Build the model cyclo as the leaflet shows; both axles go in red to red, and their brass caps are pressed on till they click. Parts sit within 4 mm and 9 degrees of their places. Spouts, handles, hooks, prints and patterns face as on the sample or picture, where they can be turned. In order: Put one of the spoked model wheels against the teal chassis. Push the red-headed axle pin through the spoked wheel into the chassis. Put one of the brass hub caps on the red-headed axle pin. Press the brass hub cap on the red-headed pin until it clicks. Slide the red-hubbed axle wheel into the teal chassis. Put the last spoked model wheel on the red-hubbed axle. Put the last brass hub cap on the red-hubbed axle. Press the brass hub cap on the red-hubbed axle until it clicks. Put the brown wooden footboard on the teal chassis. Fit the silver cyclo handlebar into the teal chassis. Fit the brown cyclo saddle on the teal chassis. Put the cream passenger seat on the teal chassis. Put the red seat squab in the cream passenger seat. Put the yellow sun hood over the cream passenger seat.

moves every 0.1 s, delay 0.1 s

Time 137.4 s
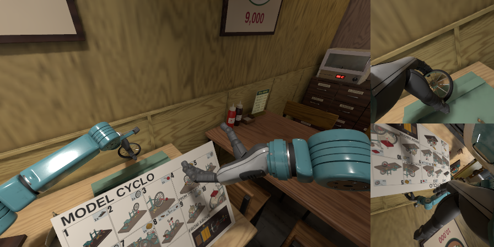C531 R514557319447503585432559456096t515484621i521610622m504610623e622545267 L441610378526593524563502423090t515511623i521403625m504407625e403576286 E505531

L500494500500497500500
hold
Lt501478504i499520501
L500500500499500501500
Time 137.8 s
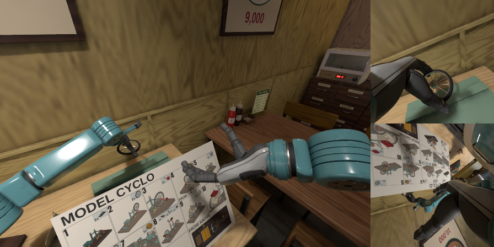C531 R514557319447503585432559456096t515484621i521610622m504610623e622545267 L441607378525593526568502427090t515511623i521403625m504407625e404576288 E505531

hold
L500500500500500500500
hold
B497505504
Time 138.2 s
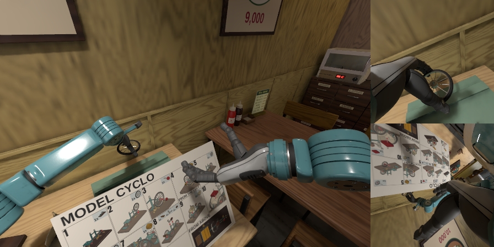C531 R514557319447503585432559456096t515484621i521610622m504610623e622545267 L441607378524594525568502427090t515511623i521403625m504407625e404576288 E505531

B491514512
B485525520
B479534527
B474542533
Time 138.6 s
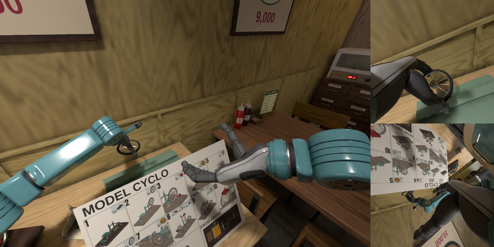C531 R514557319447503585432559456096t515484621i521610622m504610623e625545266 L441607378524594526569502427090t515511623i521403625m504407625e407576290 E505531

B470548538
B467551542
B465553544
Lt502479504m500504500 B465553544
